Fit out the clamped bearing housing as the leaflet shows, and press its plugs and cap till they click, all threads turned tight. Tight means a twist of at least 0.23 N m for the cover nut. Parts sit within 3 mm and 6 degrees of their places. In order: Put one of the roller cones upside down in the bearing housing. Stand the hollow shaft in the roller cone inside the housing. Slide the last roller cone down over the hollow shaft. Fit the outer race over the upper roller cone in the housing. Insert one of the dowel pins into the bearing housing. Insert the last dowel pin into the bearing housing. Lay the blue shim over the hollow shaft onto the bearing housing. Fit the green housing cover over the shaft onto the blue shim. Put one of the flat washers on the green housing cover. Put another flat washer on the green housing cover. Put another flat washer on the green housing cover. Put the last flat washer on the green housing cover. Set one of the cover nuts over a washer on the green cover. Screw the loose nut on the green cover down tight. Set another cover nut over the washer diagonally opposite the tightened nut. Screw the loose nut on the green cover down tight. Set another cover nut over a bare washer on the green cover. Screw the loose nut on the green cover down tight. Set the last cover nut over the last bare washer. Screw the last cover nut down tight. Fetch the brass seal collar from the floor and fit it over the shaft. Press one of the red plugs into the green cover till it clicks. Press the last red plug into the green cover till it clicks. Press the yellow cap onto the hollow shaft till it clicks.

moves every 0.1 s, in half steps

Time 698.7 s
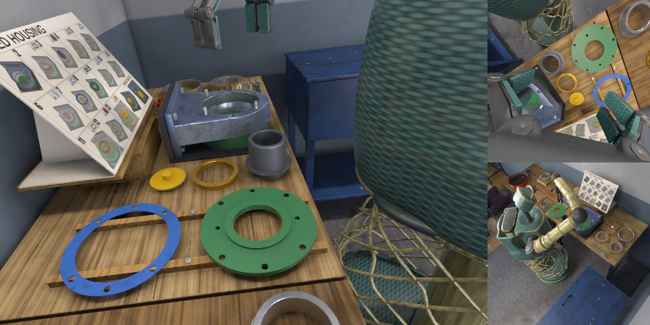C533 R495523382501600500433500426112e533466496

hold
hold
R500500503 B499500501
R498500504 B499500503
R497500506 B498500505
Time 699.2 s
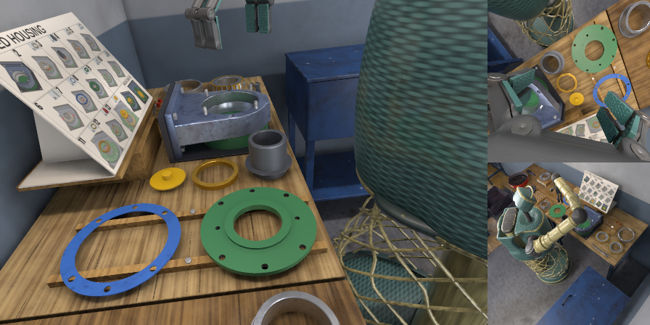C533 R495523382501600500433500425112e533466496

R495500507500502500500 B498500506
R495500510 B497500508
R494498514500502500500 B497500509
R494498517500504500500 B496500510
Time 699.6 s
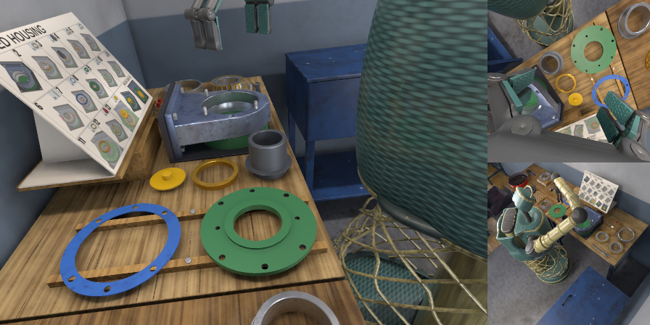C533 R495523381501600500434500425112e532467495

R493500520500504500500 B495500512
R492500521500504500500 B495500513
R491500522500504500500 B495500514
R487500528500506500500 B494500515
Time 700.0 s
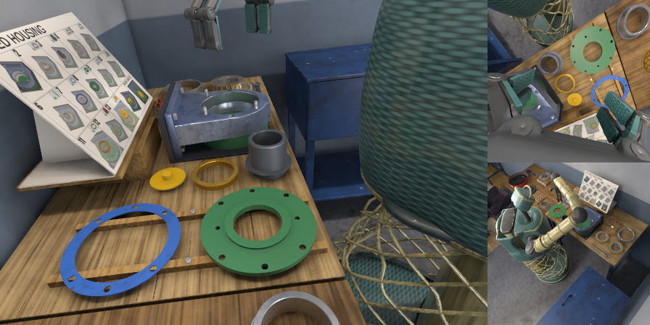C533 R495523380501600500435500424112e531467494

R487500531500506500500 B494500517
R489498532500506500500 B493500518
R487500533500506500500 B493500519
R487500536501506501500 B492500519
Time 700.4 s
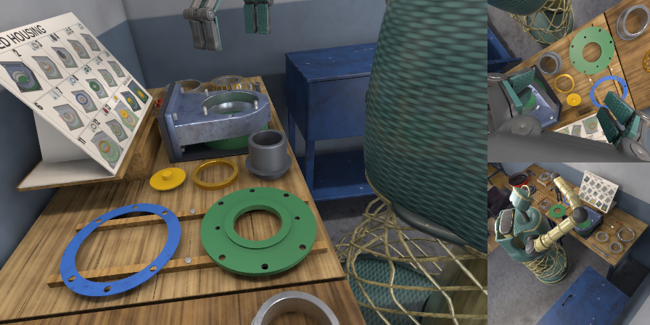C533 R495523379501600500435500424112e530468494

R487500539501508501500 B492500520
R486500540500508500500 B492500522
R484500542500508500500 B492500522
R483500543501508499500 B491500522
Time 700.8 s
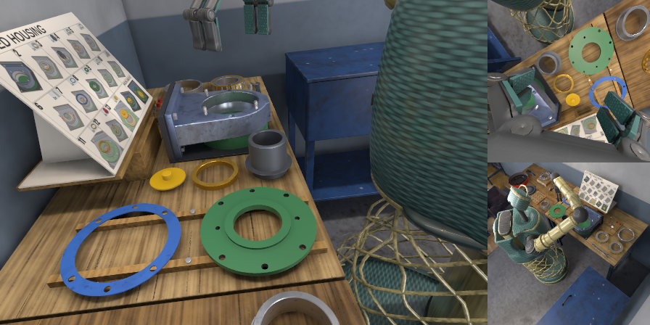C533 R494523378500600500436500424112e528469493

R484498545500508500500 B491500523
R487498545500508500500 B491500524
R484500547501510501500 B491500525
R482500549501510501500 B490500525
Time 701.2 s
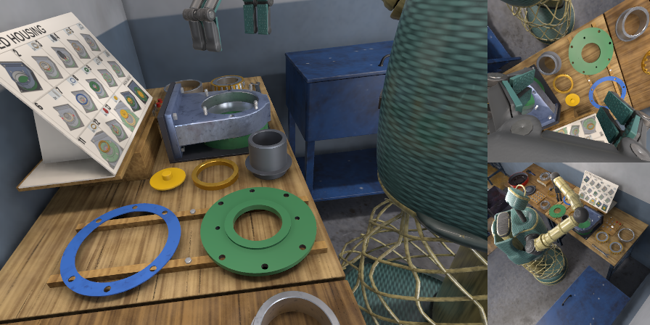C533 R495523378500600500436500423112e527471493

R484498547500510500500 B490500524
R484498550500510500500 B490500525
R481500550500510500500 B491500525
R482502549501510499500 B491500525
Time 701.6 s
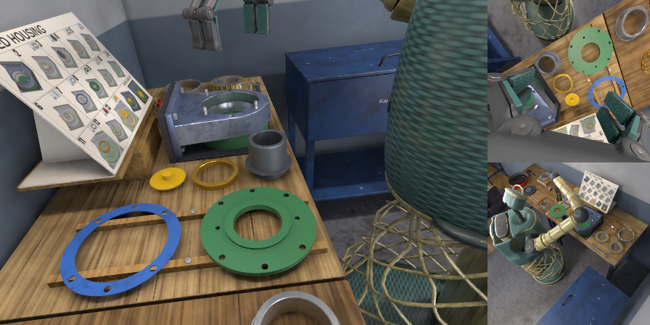C533 R494523378500600499436500423112e527472493

R482500549501510499500 B490500524
R484498550500510500500 B490500524
R485498549500510500500 B491500524
R484500550501510501500 B491500524
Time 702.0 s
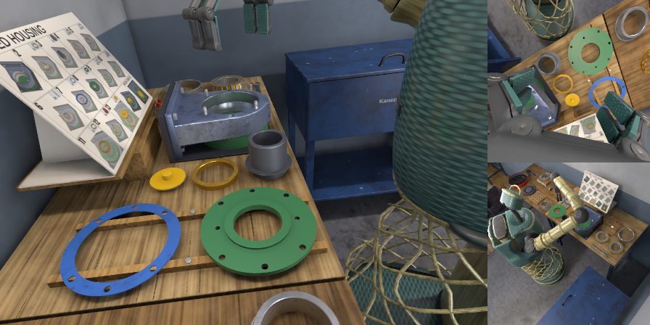C533 R495523378501600500436500424112e526474493

R482500549501508501500 B491500523
R484500547500508500500 B491500523
R485500546500510500500 B492500522
R484500545500510500500 B492500521
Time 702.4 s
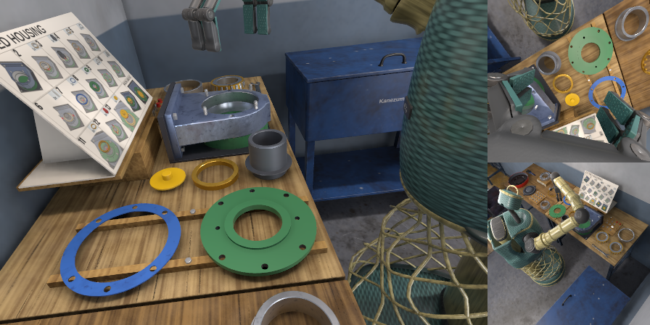C533 R494523378501600500436500423112e525475493

R485498543500508500500 B492500520
R490498542500508500500 B492500519
R487500542501508501500 B493500519
R487500539503508500500 B493500518
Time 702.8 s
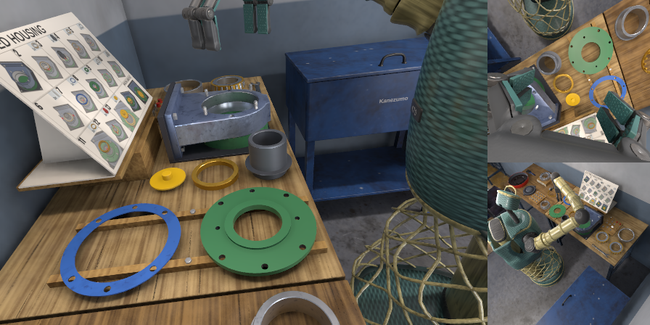C533 R494523378500600500435500424112e525476494

R487500536501508499500 B494500516
R491500535500508500500 B494500515
R491500535500506500500e512510527 B495500513
R493500531500506500500e509512524 B495500512
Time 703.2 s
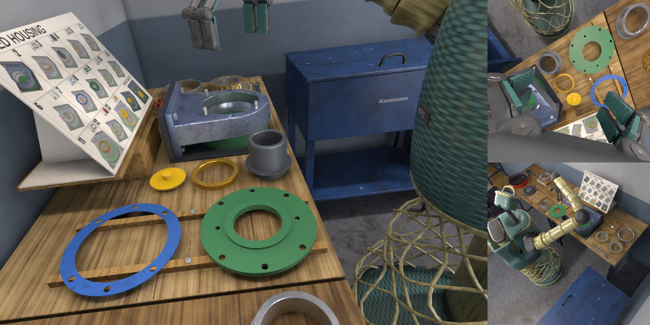C533 R494523379501600500435500424112e525478494

R492500527500506500500 B495500511
R495498524500506500500 B496500510
R498498521 B497500509
R495500521500504500500 B497500507
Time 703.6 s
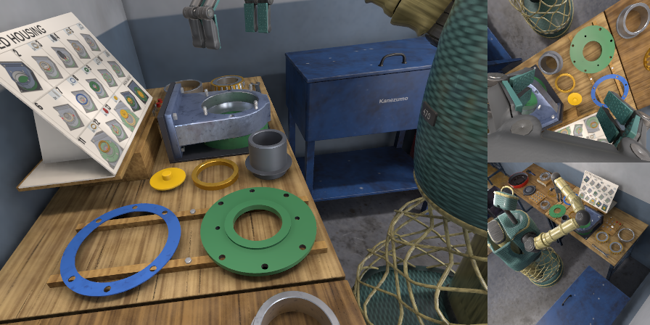C533 R495523380501600500434500425112e525479495

R495500518 B498500506
R499498514501502501500 B499500504
R498500510501502501500 B499500502
R498500510500502500500
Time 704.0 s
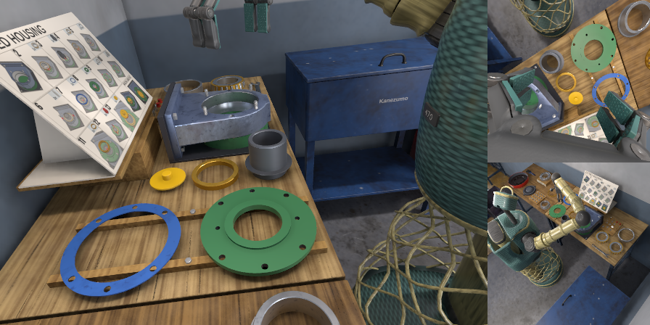C533 R494523382500600500433500425112e526479496

hold
R501500504500502500500
R500500503
hold
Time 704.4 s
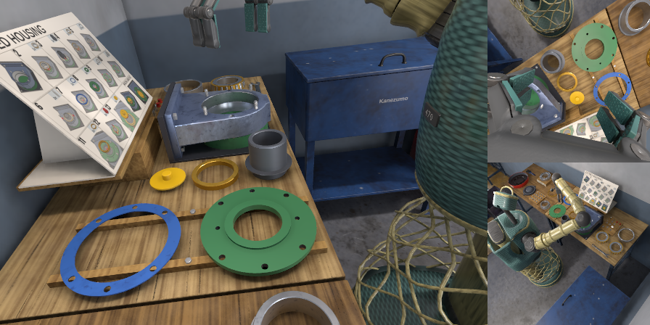C533 R494523383500600500433500426112e527479498

hold
hold
R500500497
hold
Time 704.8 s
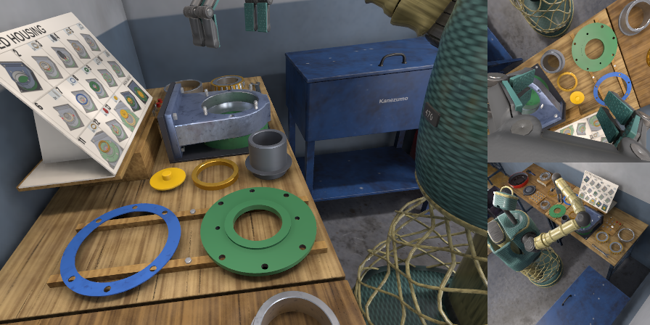C533 R494523383500600500433500426112e527479498

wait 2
R499500499
R494502497498500504500
R488504492497502508500
R481504491497504511500e507486499
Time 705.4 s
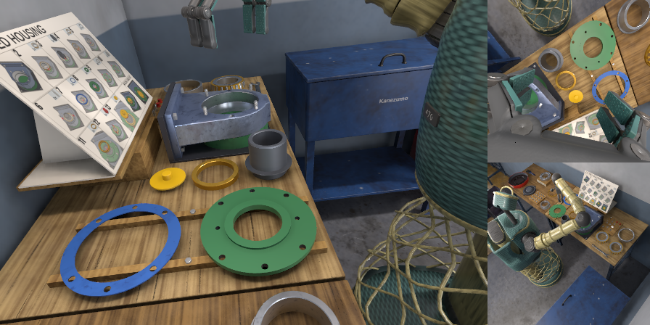C533 R493523382497600499432497427112e527479498

R472504487496504517500e511478498
R465504483493504522500e513478499
R458504481492502527500e516476499
R453502481490502531500e518472499
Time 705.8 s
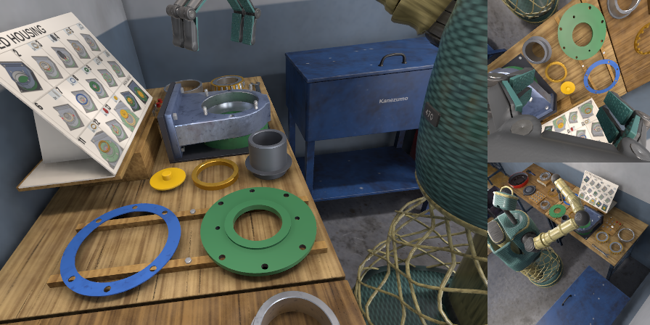C533 R487524380485599496431486429112e529474497

R447498478489500535500e521470500
R443490476488498538500e521468500
R440486476488496541500e524464500
R442480475487492542500e530462500
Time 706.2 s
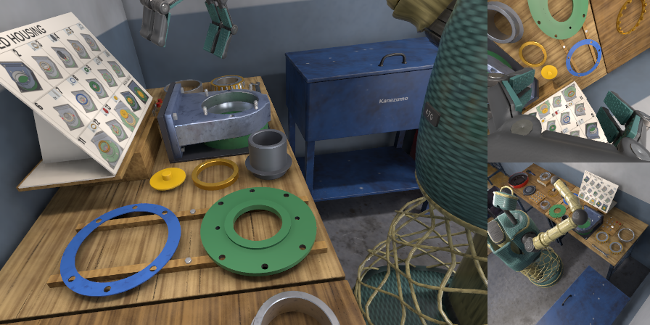C533 R475523375461591488438464430112e534468496

R447472472487486545500e534460501
R455466471487482545500e534460501
R462464470488478543500e535458500
R470462468491472543500e540458499
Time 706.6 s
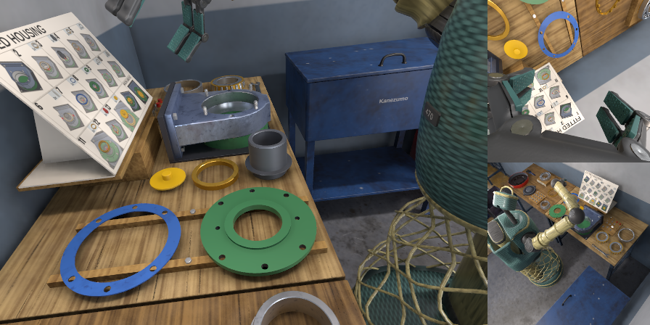C533 R463517368434570472465439429112e541459496

R486462467493468542500e543460499
R500464467494464538500e544460500
R514470468497460532500e544460500
R527480470500458530500e544462500
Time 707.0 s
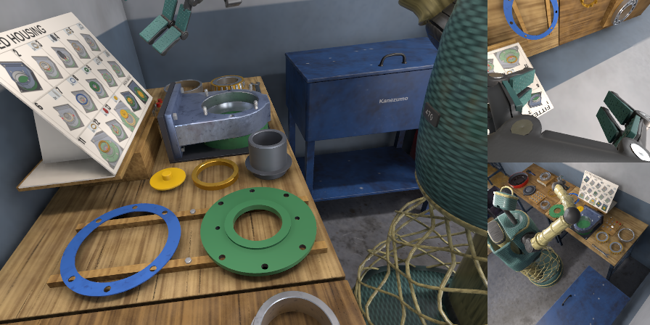C533 R462509361428549451502431428112e550450495

R539490475505456526500e545464499
R550500481509454522500e547464501
R557510488512454516500e545466499
R562522497515456513500e547466498
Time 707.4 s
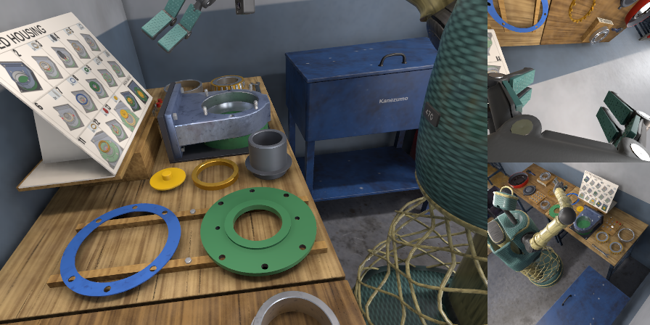C533 R472509357440541431538438431112e559442495

R566530507519458509500
R567536514521460505500
R567540523523462501500
R565544530523464498500e541472492
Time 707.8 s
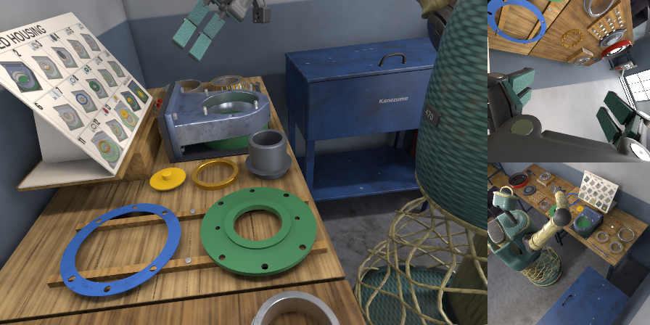C533 R486517360460549422561451438112e569436495

R561542534524468497500e538478495
R554542538524474497500e534478493
R548538540523478495500e533480492
R542534537520480495500
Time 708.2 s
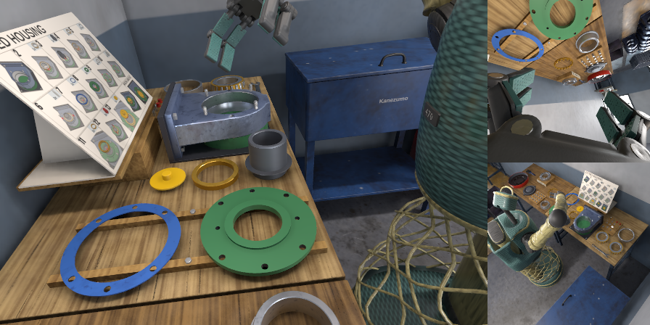C533 R499525368477562425572459444112e577432495

R535530533517484495500
R529522528514488495500
R522516524513490496500e516490494
R515512516510494496500e509494498
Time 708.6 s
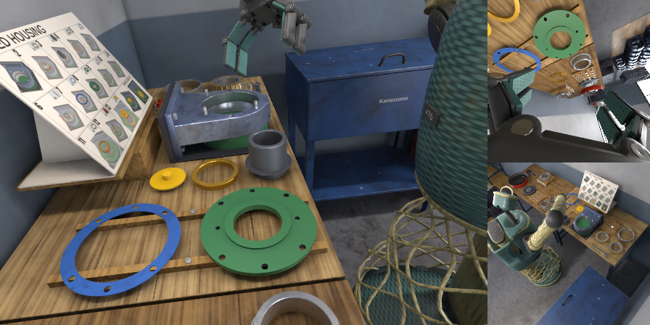C533 R505531375486570430577463448112e581430494

R508506509506496497500e504496496
hold
hold
hold
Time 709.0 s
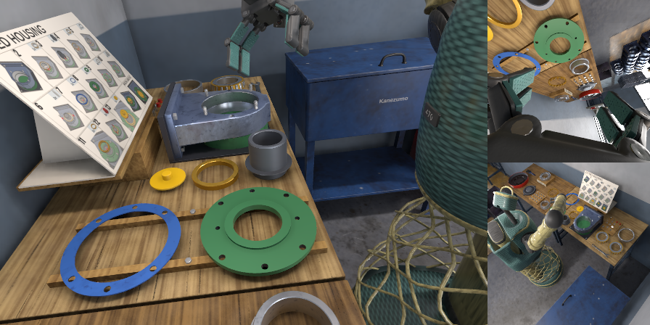C533 R506532376488572432577464448112e582430494

hold
R500500500
R494500505
R482500519501502499500
R466502540503506497500e498510518
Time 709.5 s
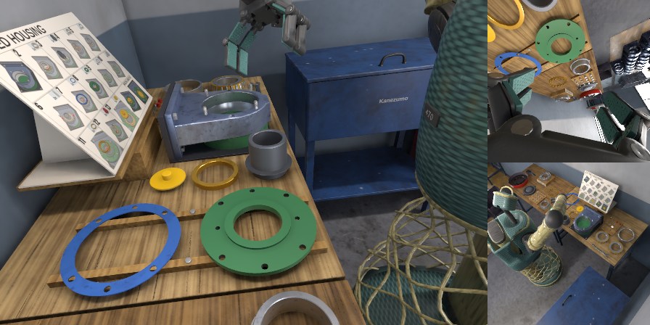C533 R505532378488572432577463448112e582430494

R451506564507508496500e497520530
R437510588509510495500e497524535
R426516614512514492500e500526538
R420524641517518489500e501530543
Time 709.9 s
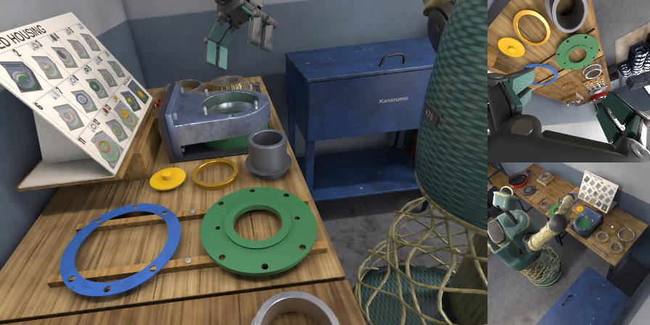C533 R492534396486577437571463440112e581435502

R418534668522522488500e501534548
R421544692526526487500e501536548
R431554712529530484500e502538547
R445562727532532482500e504540545
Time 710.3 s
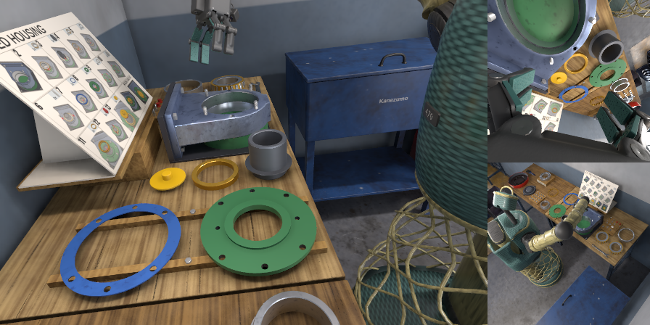C533 R475543436485587454555468423112e581444514

R460564735533536480500e504540543
R477564730536536480500e505538538
R496560718536534480500e506534536
R508554704535534482500e506530530
